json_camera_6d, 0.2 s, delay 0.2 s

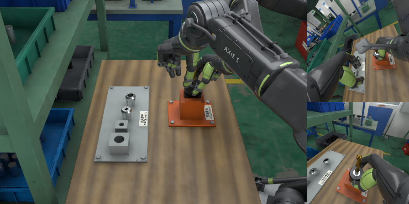R 118 -50 946, -50 69 52, -3 -61 79, 41, tips 15 17 124, 24 73 125, 6 74 125, -10 43 56, -22 41 51. L 66 -61 792, 0 79 62, 45 55 -70, 34, tips 15 -22 124, 23 -71 125, 6 -71 125, -10 -40 66, -21 -39 59. Base. Camera 655, 0 -79 -62
{"right": {"position": [0.118, -0.050, 0.946], "rotation": [-0.865, -0.378, -0.330, -0.033, -0.614, 0.789], "gripper": 0.041, "thumb": [0.015, 0.017, 0.124], "index": [0.024, 0.073, 0.125], "middle": [0.006, 0.074, 0.125], "ring": [-0.010, 0.043, 0.056], "little": [-0.022, 0.041, 0.051]}, "left": {"position": [0.066, -0.061, 0.792], "rotation": [0.893, -0.279, 0.354, 0.451, 0.553, -0.701], "gripper": 0.034, "thumb": [0.015, -0.022, 0.124], "index": [0.023, -0.071, 0.125], "middle": [0.006, -0.071, 0.125], "ring": [-0.010, -0.040, 0.066], "little": [-0.021, -0.039, 0.059]}, "base": [0.000, 0.000, 0.000]}

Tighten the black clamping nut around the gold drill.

{"right": {"position": [0.119, -0.049, 0.945], "rotation": [-0.868, -0.375, -0.326, -0.033, -0.611, 0.791], "gripper": 0.029, "thumb": [0.015, 0.018, 0.124], "index": [0.024, 0.073, 0.125], "middle": [0.006, 0.074, 0.125], "ring": [-0.010, 0.044, 0.056], "little": [-0.021, 0.041, 0.052]}, "left": {"position": [0.067, -0.061, 0.792], "rotation": [0.893, -0.279, 0.354, 0.451, 0.553, -0.701], "gripper": 0.034, "thumb": [0.015, -0.022, 0.124], "index": [0.023, -0.071, 0.125], "middle": [0.006, -0.072, 0.125], "ring": [-0.010, -0.040, 0.066], "little": [-0.021, -0.039, 0.059]}, "base": [0.000, 0.000, 0.000]}
